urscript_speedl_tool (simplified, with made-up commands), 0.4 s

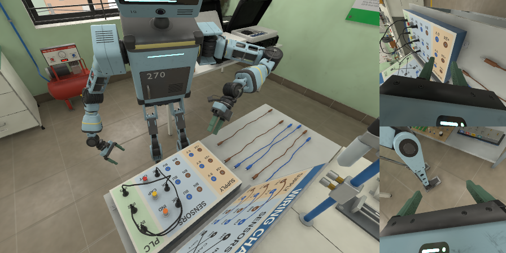R -478 1031 767, 68 73 -6, -15 5 -99, 110. L 122 557 568, -43 66 -62, 61 71 34, 41. Base. Camera 1512, 2 69 73, 100 -3 0

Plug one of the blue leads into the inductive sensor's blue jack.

right: speedl(in_tool([0.000, 0.000, 0.000, 0.00, 0.00, 0.00]), a=5)
right: rq_move(0)
left: speedl(in_tool([-0.101, 0.048, 0.014, -0.01, 0.17, -1.20]), a=5)
left: rq_move(161)
set_base([0.000, 0.000, 0.000])
